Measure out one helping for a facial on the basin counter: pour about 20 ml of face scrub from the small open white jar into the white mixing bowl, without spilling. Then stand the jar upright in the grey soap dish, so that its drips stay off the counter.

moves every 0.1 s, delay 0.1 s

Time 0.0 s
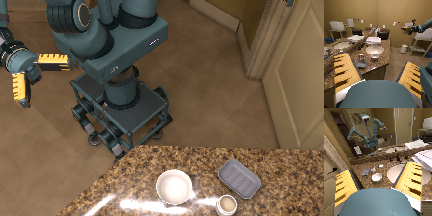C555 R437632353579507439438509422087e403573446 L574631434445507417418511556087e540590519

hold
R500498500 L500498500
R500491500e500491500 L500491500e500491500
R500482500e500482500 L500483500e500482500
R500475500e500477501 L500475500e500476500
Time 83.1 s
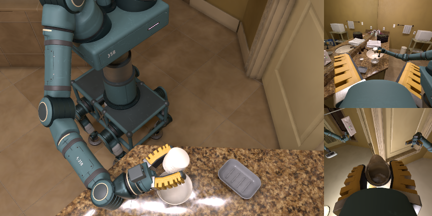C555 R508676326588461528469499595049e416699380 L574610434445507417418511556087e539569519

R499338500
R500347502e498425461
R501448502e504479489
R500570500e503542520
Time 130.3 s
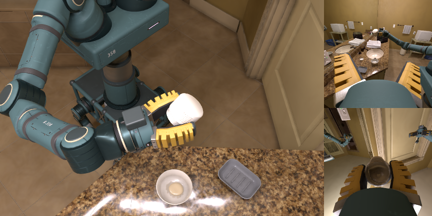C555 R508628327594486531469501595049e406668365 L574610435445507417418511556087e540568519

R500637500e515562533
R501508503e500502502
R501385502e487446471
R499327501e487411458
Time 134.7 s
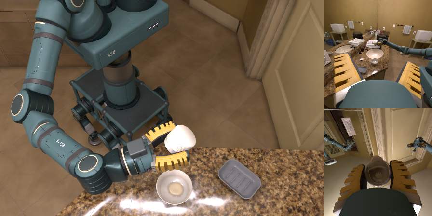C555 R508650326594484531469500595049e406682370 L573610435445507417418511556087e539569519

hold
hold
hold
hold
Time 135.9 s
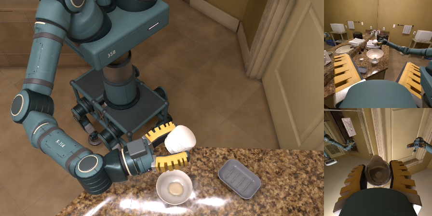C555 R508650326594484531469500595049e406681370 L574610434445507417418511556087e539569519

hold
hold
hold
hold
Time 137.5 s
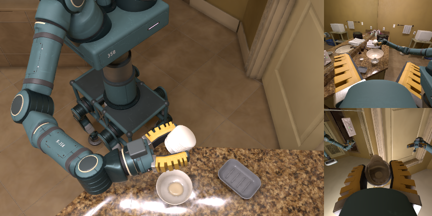C555 R508650326594484531469500595049e406681370 L574610434445507417418511556087e539569519

hold
hold
hold
hold
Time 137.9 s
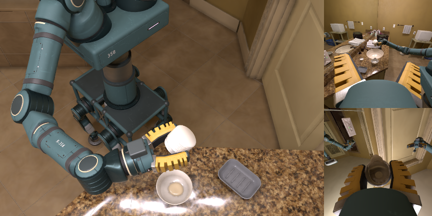C555 R508650326594484531469500595049e406681370 L574610434445507417418511556087e539569519

hold
hold
hold
hold
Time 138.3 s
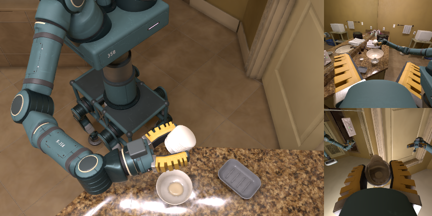C555 R508650326594484531469500595049e406681370 L574610434445507417418511556087e539569519

hold
hold
hold
hold
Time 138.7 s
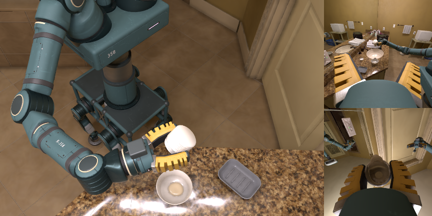C555 R508650326594484531469500595049e406681370 L574610434445507417418511556087e539569519

hold
hold
hold
hold
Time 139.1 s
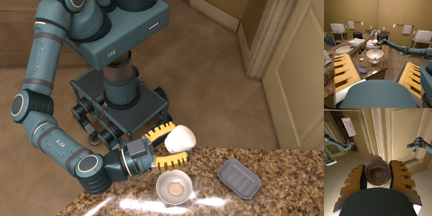C555 R508650326594484531469500595049e406681370 L574610434445507417418511556087e539569519

hold
hold
hold
hold
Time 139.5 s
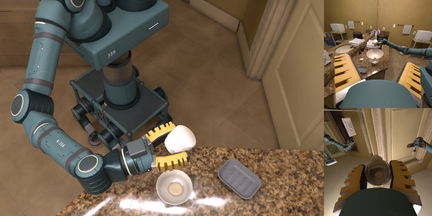C555 R508650326594484531469500595049e406681370 L574610434445507417418511556087e539569519

R500572498e510535518
R500621499e517554529
R500543500e506522512
R501405500e489457477
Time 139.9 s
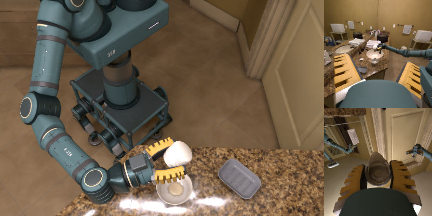C555 R508675326594484530469500595049e410693376 L574610435445507417417511555087e539569519

R500333503e486416459
R500341504e496411465
R501442500e500467488
R501567497e500541515
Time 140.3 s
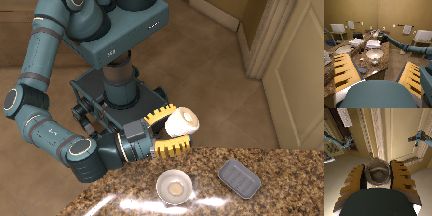C555 R508626326594485531469500595049e407668365 L573610435445507417418511555087e539568519

R499655496e504589536
R499677499e516586542
R501587503
R501449503
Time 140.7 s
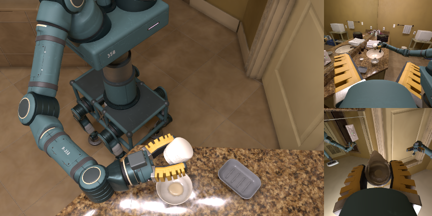C555 R508671325594483530469500595049e409692375 L573610434445507417418511556087e539568519

R500350500
R499331502e493408460
R500394502
R501516500
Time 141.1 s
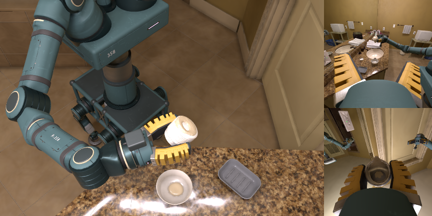C555 R508632326594485531469500595049e406671366 L573610435445507417418511556087e540568519

R500626497
R498674496e512592541
R500640500e516564534
R502505503e501502501
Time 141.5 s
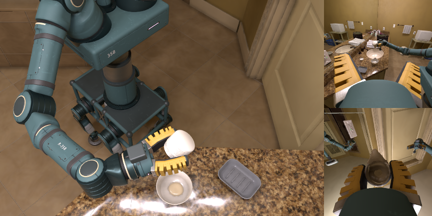C555 R508673325594483530469499595049e410695377 L573610434445507417418511556087e539569519

R501382501e487445470
R499331501e487412458
R499354502e497417468
R501465501e500481493
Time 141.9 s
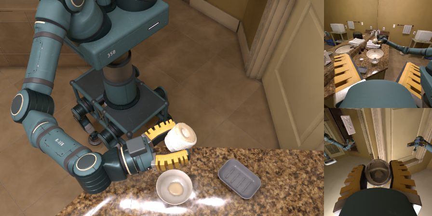C555 R508639326594485531469500595049e407675367 L573610435445507417418511556087e539569519

R501588499e500554520
R498664496e506592538
R499673498e517581541
R501567502e507528516
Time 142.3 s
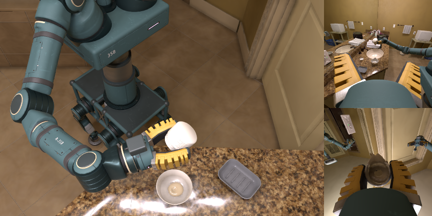C555 R508655325594483530470500595049e407685371 L573610434445507417417511556087e539569519

R502423503e491465480
R500339501e484421460
R499328502e494405461
R500418501e499453483
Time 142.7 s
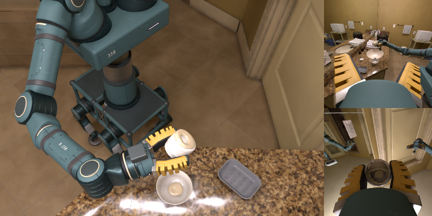C555 R508645326594485531469500595049e407679369 L574610435445507417418511556087e539569519

R501543500e500528510
R499644496e503585533
R499679496e514591542
R500614501
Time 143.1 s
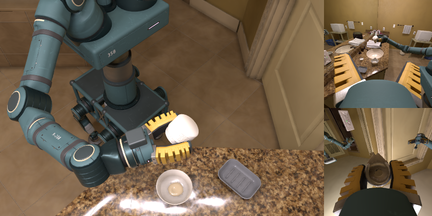C555 R508649326594484530469500595049e407682370 L574610435445507417417511555087e540569519

R501480504
R500366501
R499327501e490407458
R500374502e501429473
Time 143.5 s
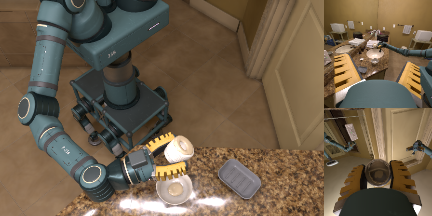C555 R508652326594484531469500595049e407682370 L574610434445507417418511556087e539569519

R502494501e501500500
R500608497e501566525
R498672495e509593540
R500658499e516572538
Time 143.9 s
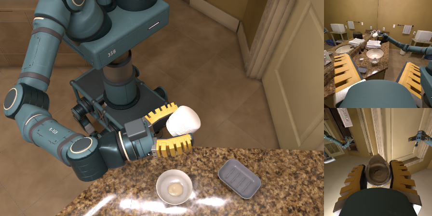C555 R508641326594485530469500595049e407677368 L574610435445507417417511555087e540569519

R502535503e504514508
R501405502e488456476
R499333501e485415458
R499339502e497410464
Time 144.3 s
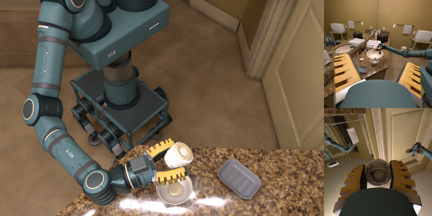C555 R508660325594484531469500595049e408687372 L574610434445507417418511556087e539568519

R501440501
R501565500
R499656496
R499673497e516584541
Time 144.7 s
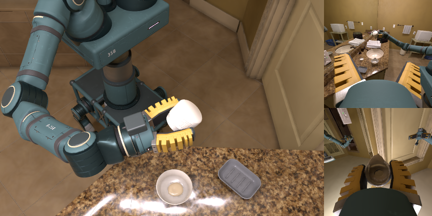C555 R508635326594485530469500595049e406673367 L574610435445507417417511555087e540568519

R501587502e511539521
R502449503e494478488
R500391502e486449472
R498435503e492469484
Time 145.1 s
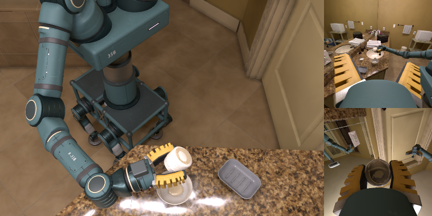C555 R508658326594484531469500595049e407683371 L574610434445507417418511556087e539568519

hold
R501502498
hold
R499511501
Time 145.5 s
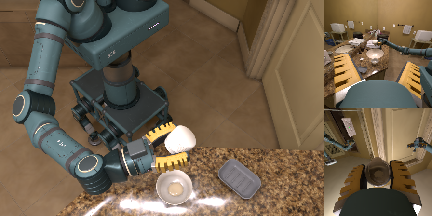C555 R508650326594484531469500595049e407682370 L574610434445507417417510556087e539569519

R500572499
R501617498
R501533499
R500405500e490458477
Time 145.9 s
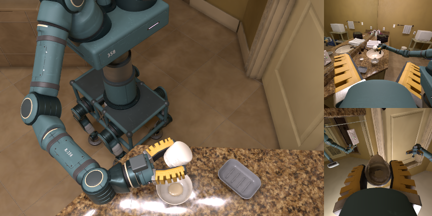C555 R508675326594484530469500595049e409693376 L574610434445507417417511555087e539569519

R499333502e488418460
R499341504e498412465
R501441500
R501568498
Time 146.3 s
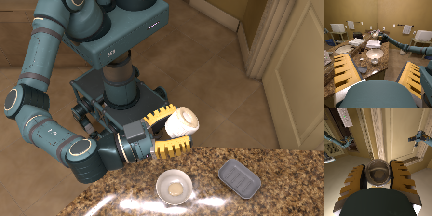C555 R508625326594485531469500595049e407668365 L573610435445507417418511555087e540568519

R499656496
R499677498e516586542
R501589502e511541522
R502448503e494477487
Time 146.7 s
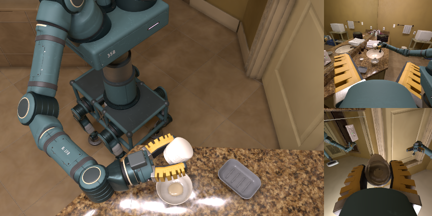C555 R508672325594483530469500595049e409692375 L573610434445507417418511556087e540568519

R500350500e485427462
R498331502e492408460
R500395502
R501516500
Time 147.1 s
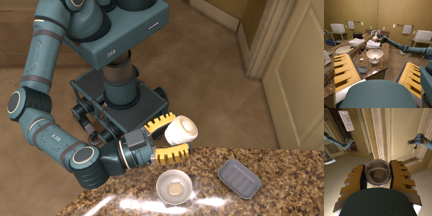C555 R508632326594485531469500595049e407671366 L573610435445507417418511556087e540568519

R500626497
R498675496e512593542
R500638500
R502509503
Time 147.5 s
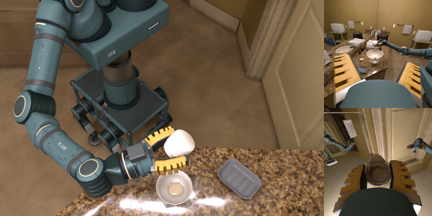C555 R508672325594483530469500595049e410695377 L573610434445507417418511556087e539569519

R501385501
R499329501e488412458
R499353502e499418468
R501465501e500482493
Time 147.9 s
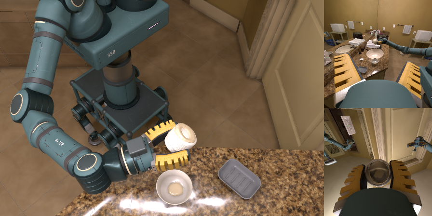C555 R508639326594485531469500595049e407675367 L573610435445507417418511556087e540568519

R501589499e500554520
R499665496e506593538
R499672498e517580541
R501566502e507528516
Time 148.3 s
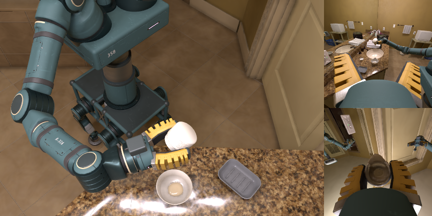C555 R508656325594483530469500595049e408685372 L573610434445507417418511556087e539569519

R501426503e491467482
R499337501e484420459
R498329502e494405460
R501417501
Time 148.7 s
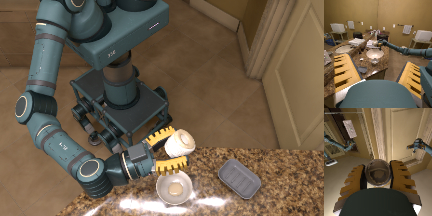C555 R508637326594485531469500595049e407669365 L573610435445507417418511556087e540568519

R502543500
R500642496
R498676496e514589542
R500619501
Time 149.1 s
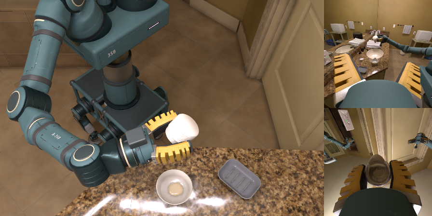C555 R508648326594484530469500595049e407681370 L574610435445507417417511555087e540569519

R502479503
R500366501e486436465
R498330502e490410459
R500372502e499427472
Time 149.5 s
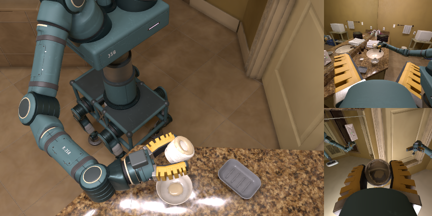C555 R508652326594484531469500595049e407683371 L574610434445507417418511556087e539568519

R502490500e501496498
R500608497e501565524
R498671496e508593540
R500653499e516569537
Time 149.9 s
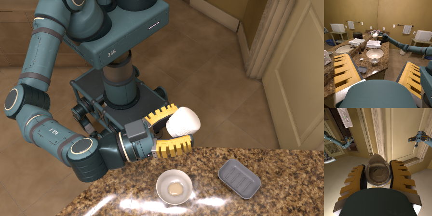C555 R508642326594485530469500595049e407678368 L574610435445507417417511555087e540569519

R502536503e504514508
R501406502e489456476
R499332501e485415458
R499337502e496408463
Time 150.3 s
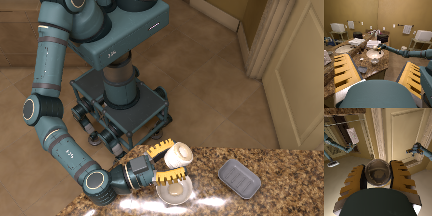C555 R508651325594484531469500595049e407677368 L574610434445507417418511556087e540568519

R501441501e500468488
R501566499e500541515
R499655496e504589536
R499675497e516584542
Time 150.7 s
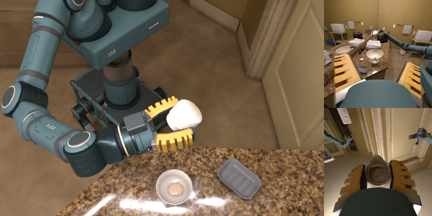C555 R508643326594484530469500595049e407683371 L574610435445507417417511555087e540569519

R501593502e510541523
R501449503e493477487
R500391502e485450472
R498432503
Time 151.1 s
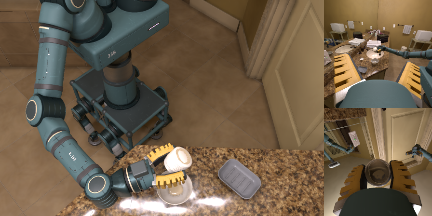C555 R508667325594483530469499595049e409691375 L574610434445507417418510556087e539569519

R500487500
hold
hold
hold
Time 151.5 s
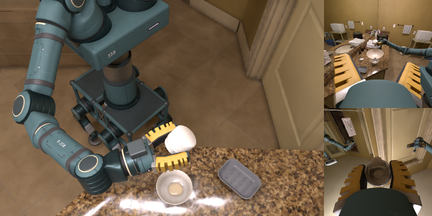C555 R508650326594484531469500595049e407682370 L574610434445507417418511556087e539569519

hold
R500573498
R500622499
R500541500e506520511
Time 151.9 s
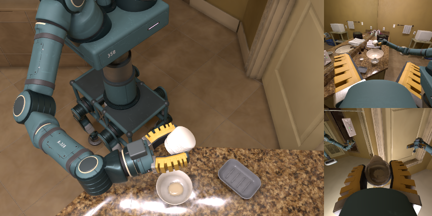C555 R508659326594485531469501595049e407686372 L574610435445507417418511556087e539569519

R501406500e492459478
R500331502e487416458
R499340504e495410464
R500440500e501467487
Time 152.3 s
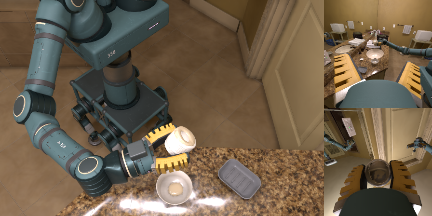C555 R508642326594485531469500595049e407677368 L574610435445507417418511556087e540568519

R501569497
R499656496
R499678498e515586543
R501591502
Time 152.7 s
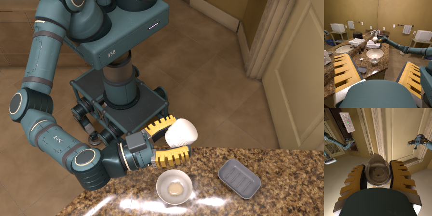C555 R508652325594484530469500595049e407683371 L574610434445507417417511556087e540569519

R502453503
R500350500
R498330502e492408460
R500394502
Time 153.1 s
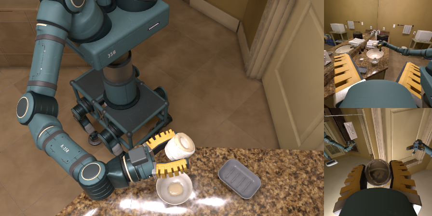C555 R508649325594484531469500595049e407681369 L574610434445507417418511556087e539568519

R502520500
R500625497
R498673496e511591541
R500634500e516561533
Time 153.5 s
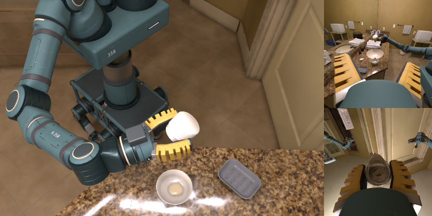C555 R508646326594484530469500595049e407680369 L574610435445507417417511555087e540569519

R502509503e501504502
R501384501e487446471
R499330501e487412458
R499352502e497416468
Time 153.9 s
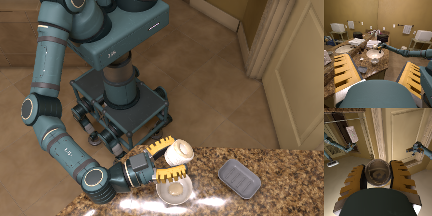C555 R508656325594484531469500595049e408685372 L574610434445507417418511556087e539569519

R501466501e500482493
R501588499e500554520
R499663496e506592539
R499668498e517578540
